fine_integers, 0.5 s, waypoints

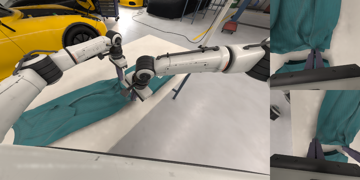R 428 45 72, 18 18 -97, 68 68 26, 2. L 588 152 62, 0 0 -100, 71 71 0, 6. Base. Head 6 52. Camera 145 7 504, 62 6 -78, 10 -100 0
42759,4497,7248,11554,27874,3667,245,58787,15224,6218,-12047,-29011,25,629,0,0,0,992,9008

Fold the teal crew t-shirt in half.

42735,4502,7235,11552,27873,3670,457,58649,15199,6216,-12032,-29005,26,690,1,0,-5,996,9006
